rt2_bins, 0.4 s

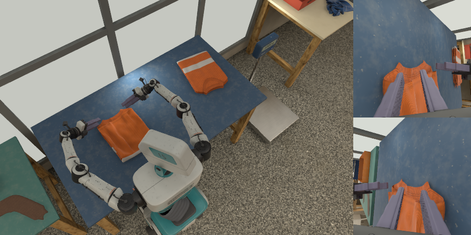R 690 -104 66, 20 84 -50, -6 -50 -86, 33. L 684 116 67, 22 -83 -50, 7 -50 86, 33. Base. Camera -302 250 1684, 38 -31 -87, -60 -80 3

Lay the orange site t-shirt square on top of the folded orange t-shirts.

0 118 124 146 98 132 133 175 120 131 146 157 133 122 173 128 128 128
